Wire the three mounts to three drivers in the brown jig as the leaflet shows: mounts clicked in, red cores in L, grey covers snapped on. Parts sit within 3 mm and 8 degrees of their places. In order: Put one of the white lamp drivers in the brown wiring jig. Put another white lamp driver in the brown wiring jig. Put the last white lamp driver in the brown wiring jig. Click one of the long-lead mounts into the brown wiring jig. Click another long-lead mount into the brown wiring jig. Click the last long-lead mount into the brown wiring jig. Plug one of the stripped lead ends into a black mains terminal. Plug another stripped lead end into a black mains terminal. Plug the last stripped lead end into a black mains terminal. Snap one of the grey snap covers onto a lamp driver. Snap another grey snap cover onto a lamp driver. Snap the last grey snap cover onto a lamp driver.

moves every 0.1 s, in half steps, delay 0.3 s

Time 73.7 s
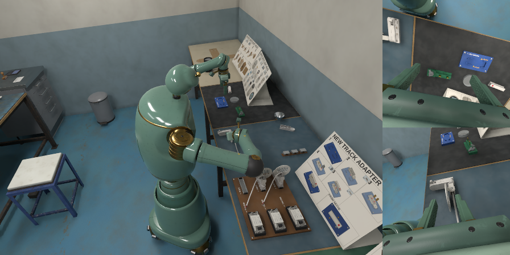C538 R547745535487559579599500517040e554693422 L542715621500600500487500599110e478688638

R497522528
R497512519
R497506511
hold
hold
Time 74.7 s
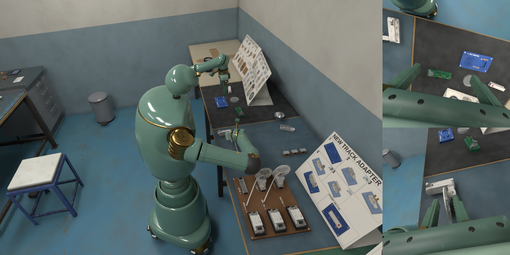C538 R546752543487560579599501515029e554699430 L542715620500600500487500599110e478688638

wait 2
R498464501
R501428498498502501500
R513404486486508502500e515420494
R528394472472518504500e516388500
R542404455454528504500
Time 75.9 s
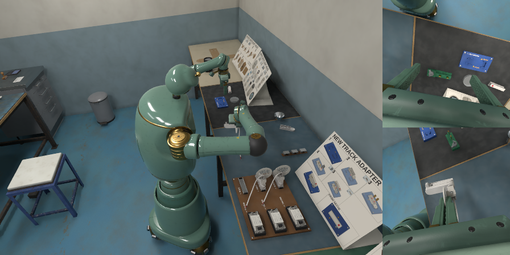C538 R555724534499582557600506493002e557667431 L542715620500600500487500599110e478688638

R518468371442524516500
R506482364448520516500
R497492360459516515500
R489498362467514515500
R481502364477512513500
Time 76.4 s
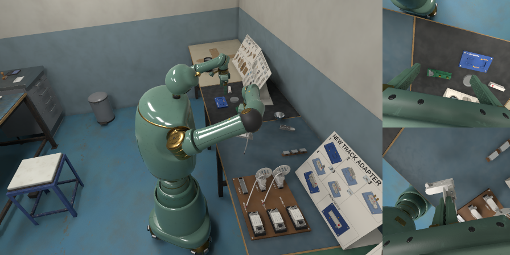C538 R566710505498600501592502462002e551643435 L542715621500600500487500599110e478688638

R476502368482512509500
R472504367488512508500
R474508368491512506500
R483512370493514504500
R493522382495516504500e458540408
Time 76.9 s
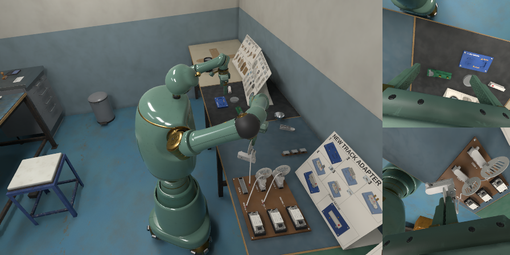C538 R563710468485596475586500449002e544637417 L542715620500600500487500599110e478688638

R496550433497528503500e489564439
R496576486499540502500
R493570519498554501500
R489550530499566498500
R488534526499566496500
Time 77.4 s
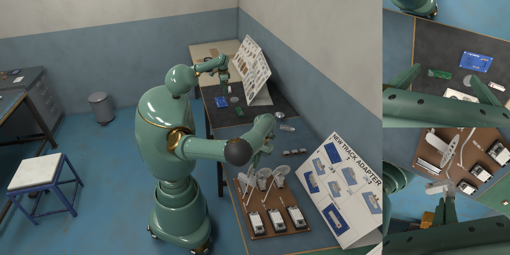C538 R559717438477594474576501435002e534645393 L541715620500600500487500599110e478688638

R487524520498558494500
R488514518496544493500
R490508515494532491500
R492502510496520493500
R495500504499512496500
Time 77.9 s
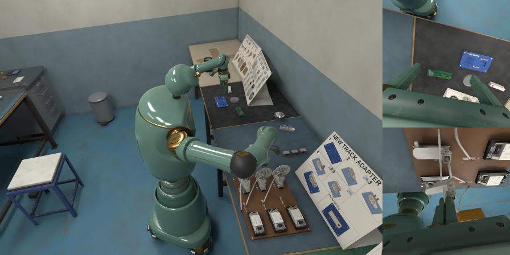C538 R556730444468594488529498404002e537658391 L542715620500600500487500599110e478688638

R496500501
hold
hold
hold
R500504500498500501500
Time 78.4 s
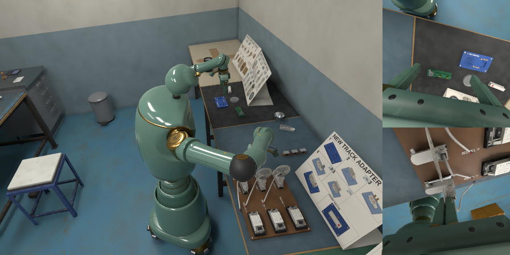C538 R555731446471595491511494401002e537659390 L542715620500600500487500599110e478688638

R500508500
R500510500
R498508501
R492504502
R486502504
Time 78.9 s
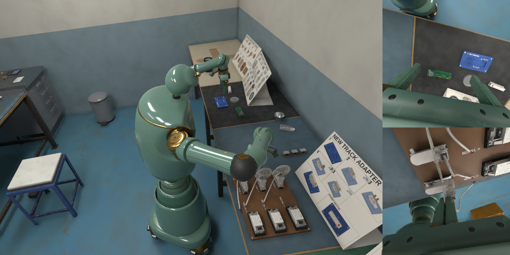C538 R555733446471595490511493401002e538660391 L542715620500600500487500599110e478688638

R492506502501500502500
R500508500502498506500
R507508496505500511500
R511510493508500512500
R508518492508500508500
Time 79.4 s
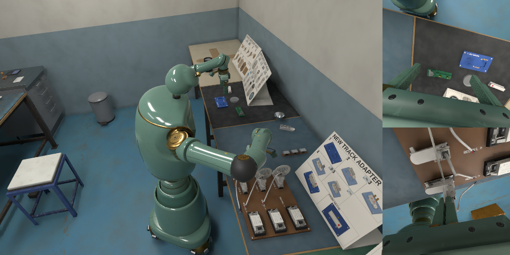C538 R554734447472595490511493401002e538661391 L542715620500600500487500599110e478688638

R502522493
R499518496502500499500
R498514499
R496504499
R496492499
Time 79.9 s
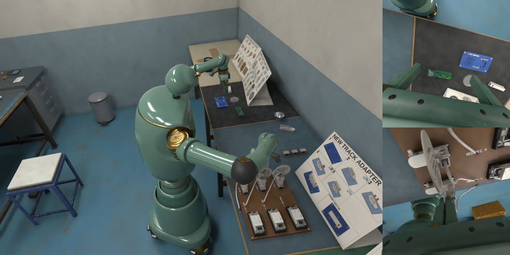C538 R556737445464593496512500401002e538663390 L542715620500600500487500599110e478688638

R496490499
hold
hold
hold
R496490499499500498538
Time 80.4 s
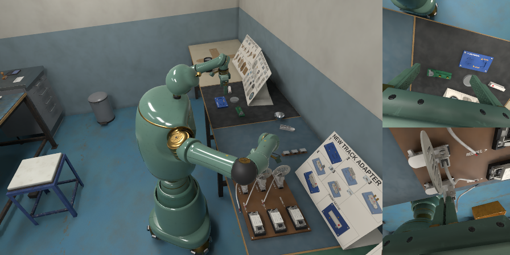C538 R556737445464593496512500401002e538663390 L542715621500600500487500599110e478688638

hold
hold
hold
R504496501
R511468503
R520442499500504500500
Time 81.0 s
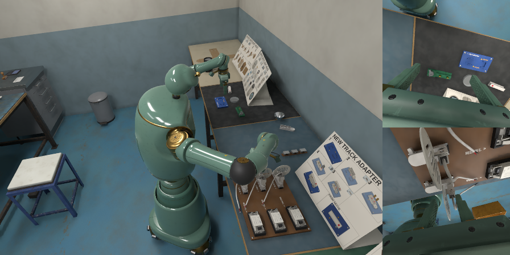C538 R555736445465594496512500401040e537663390 L541715620500600500487500599110e478688637

R529448478500518500500
R532468458501536502500
R525490454501554502500
R517508462500566500480e465518462
R511518472498572501500e466520466
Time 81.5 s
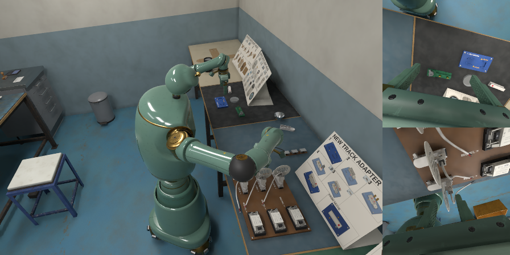C538 R560727444465594498506500400040e536659389 L542715621500600500487500599110e478688638

R511522478501572502500
R510528483500572500500
R510530485500572500500
R511528487502572499500
R509528487502574499500
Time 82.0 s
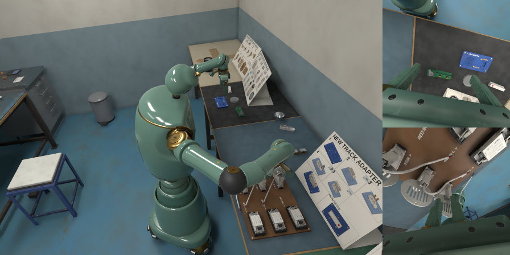C538 R565729434469593519446499416020e527664380 L542715621500600500487500599110e477688638

R509530487500574500500
R509534487500572500500
R511534489502572499500
R511534489502570499500
R509532489502564499500
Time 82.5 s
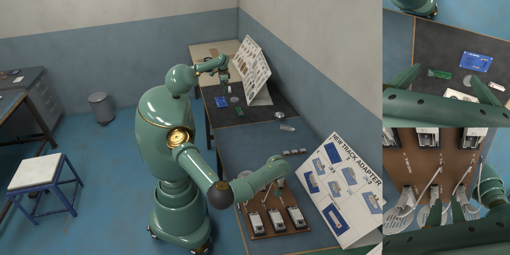C538 R568738430488593535404499471020e516672372 L542715620500600500487500599110e478688637

R508530490502556499500
R505526488502544499500
R504524491502532499500
R502518493500522500500
R501512496500512500500
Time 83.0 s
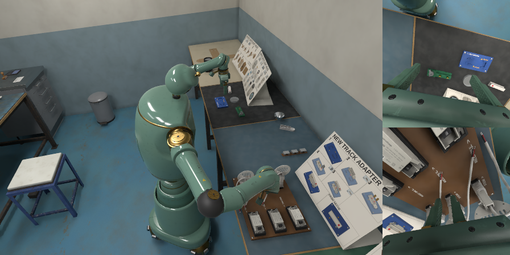C538 R571747427512592536406499533020e507676368 L542715620500600500487500599110e478688637

hold
hold
R500500500
hold
hold
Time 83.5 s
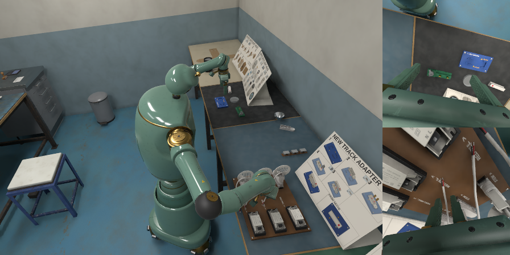C538 R572752425518592534413499549020e506677367 L542715620500600500487500599110e478688637

hold
R503512503507506496497
R508524506515512494500
R510528508514510496500
R509524510508504498500
R505516509
R501508504e509494502
hold
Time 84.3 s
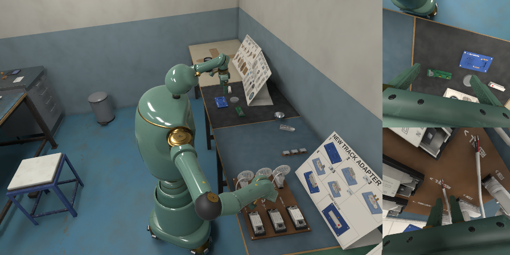C538 R574756427523589540416497554017e506679368 L542715620500600500487500599110e478688637

hold
R500500500
R500500500500500500483
hold
hold
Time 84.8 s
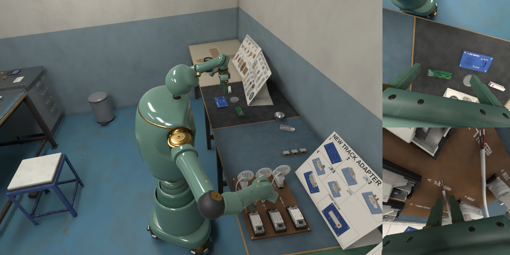C538 R575759428523588541416497555017e508678368 L542715620500600500487500599110e478688638

hold
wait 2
R516480498489488499500
R536462494479472499500
R558472492465456501500
R576492492454446500500
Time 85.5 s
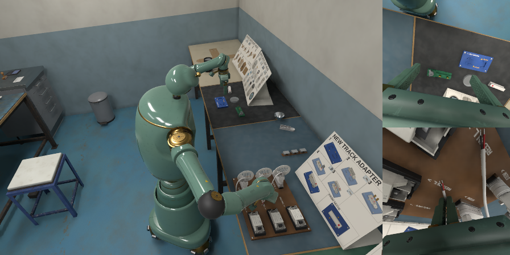C538 R575758428523589540416497554004e508678368 L542715620500600500487500599110e478688638

R580504497452444499500
R572508499456448500500
R558510492465458499500
R546512487475470499500
R524510483487484497500
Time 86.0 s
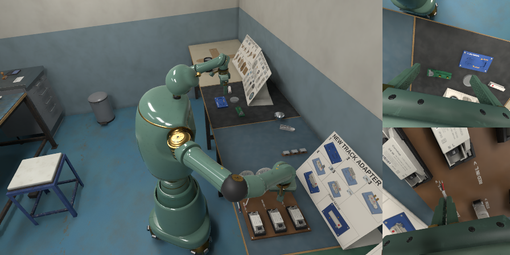C538 R593755426510599514401509509004e529673380 L542715620500600500487500599110e478688638

R508504483495494497500
R501500489
hold
hold
R500502500507500502500
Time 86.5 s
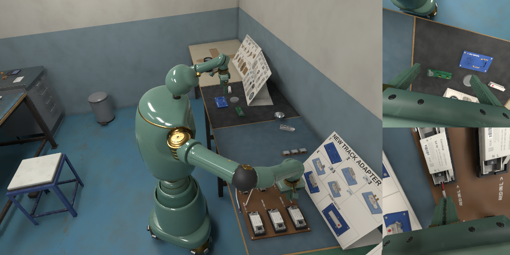C538 R601757423510600500401510488004e539672390 L542715620500600500487500599110e478688638

R500504500511502503500
R500508500509502502500
R499510498
R500506492
R500502485
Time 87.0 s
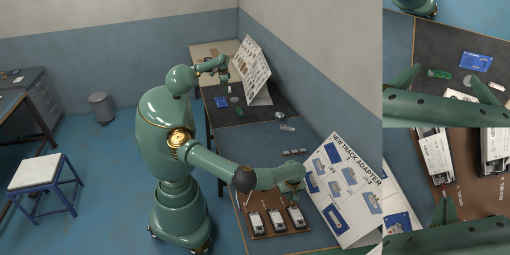C538 R602758423508600505401509490004e538673389 L542715620500600500487500599110e478688638

R500500484498500509500
R499500482498500515500
R502500485499500502500
R502502485500502484500
R500502485500502477500
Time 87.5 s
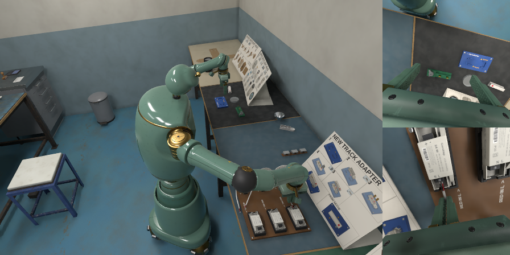C538 R602759421504600506401504489004e539674390 L541715621500600500487500599110e478688638

R500500485499502482500
R500500485498502499500
R500502484494500516500
R500504484494500522500
R500502484495500518500
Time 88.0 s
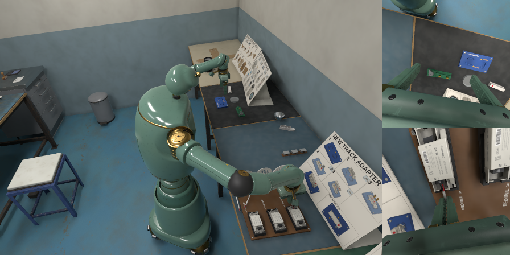C538 R602759420515599508402516490004e535675386 L541715621500600500487500599110e478688638

R500502484498502499500e500492500
R501502481499502482500
hold
R500502485496502499500
R498502501
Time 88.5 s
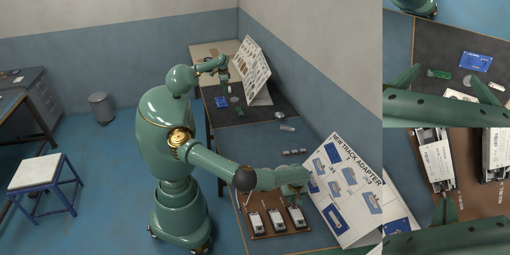C538 R602759420506600507401507489004e539674390 L542715621500600500487500599110e478688638

R497500513
R495498514
R498498507498500501500
hold
hold
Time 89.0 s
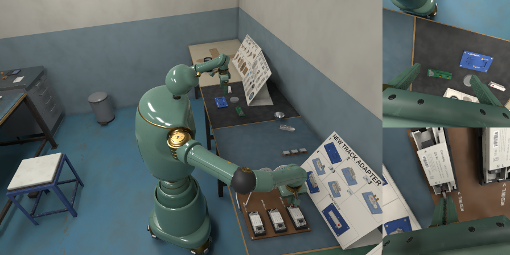C538 R602759420509599506401509490004e538674388 L542715620500600500487500599110e478688637

hold
R495498514
R494496524
R490488540509500504500
R485482550521500507500
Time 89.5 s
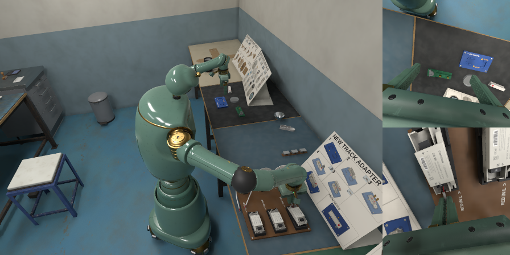C538 R602759420509600504401509490004e538673389 L542715620500600500487500599110e478688638

R480484532536502511500
R477492515548504516500
R483506505544504515500
R488516503532504510500
R492518502518502505500
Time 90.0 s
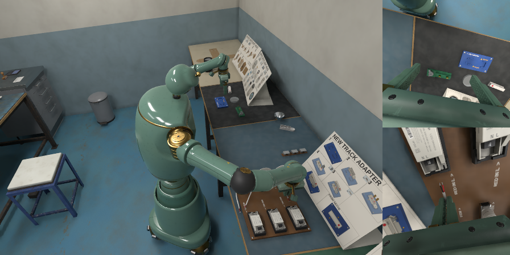C538 R598756429502597524400504492004e537674388 L542715621500600500487500599110e477688638

R496514501
R498508501
hold
hold
R498500501500500500516
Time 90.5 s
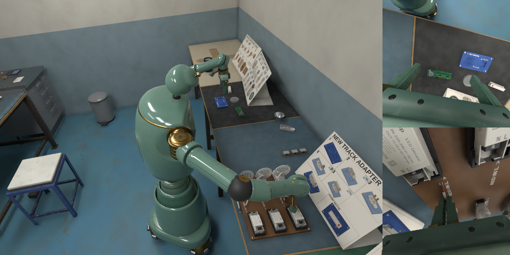C538 R596760430497590543400499495004e535681386 L542715620500600500487500599110e478688638

hold
hold
R499498498
R497494497
R489472489499500498500
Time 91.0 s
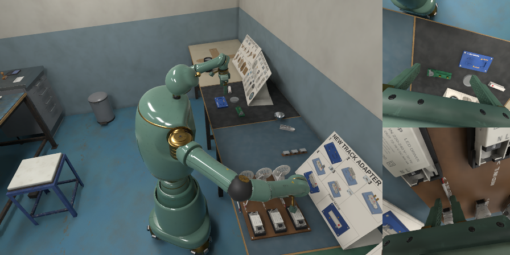C538 R596760430497590543400499495020e535681386 L542715620500600500487500599110e478688638

R480454481500502492500
R480462481498512469500
R485480490496522449500
R491486496497522443500
R494488500496520447500
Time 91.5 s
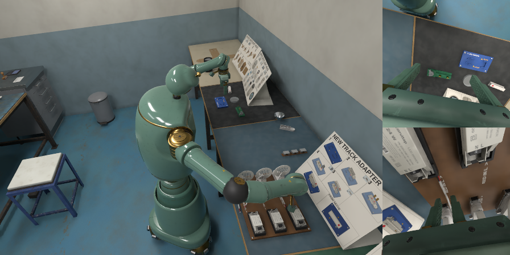C538 R594754427503591542400505497020e530678381 L542715620500600500487500599110e478688638

R494492500497516459500
R492494500498512469500
R492494500497508482500
R492496500
R494498500
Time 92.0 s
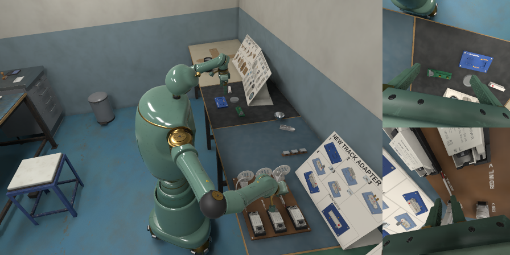C538 R591751426550580534414549513020e510679369 L542715620500600500487500599110e478688638

R498500499500500500500
hold
hold
R510504499499492521500
R521506501499486542500e563482526
R520506505498480552500
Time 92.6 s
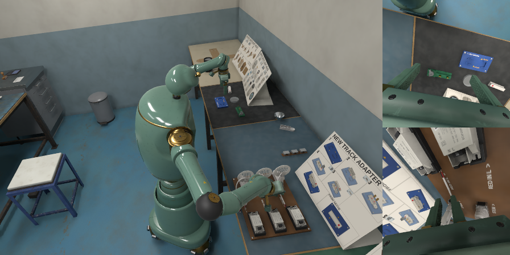C538 R590750426555577532417554514020e507679368 L542715620500600500487500599110e478688638

R514502505496478555500
R514498505497482549500
R516496504497486536500
R511498503498490523500
R506500500497494513500
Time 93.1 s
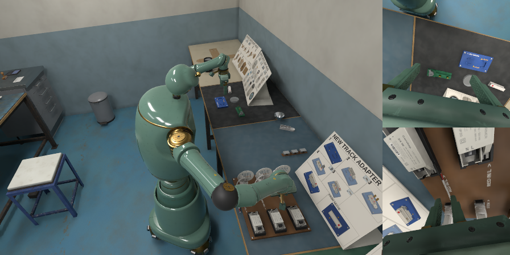C538 R594752426519592535402520501020e523676376 L542715620500600500487500599110e478688638

hold
hold
hold
R497514497489496497497
R492530494476490496500
